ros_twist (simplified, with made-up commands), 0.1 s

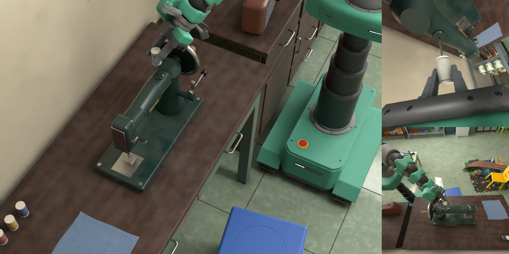R 685 -444 314, 59 -40 -70, 57 82 0, 27. Camera 1637 207 1555, -51 -29 -81, -47 88 -1

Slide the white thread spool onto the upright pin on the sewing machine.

twist: {linear: {x: -0.001, y: -0.005, z: -0.022}, angular: {x: 0.00, y: 0.00, z: 0.00}}
gripper: {position: 0.017}
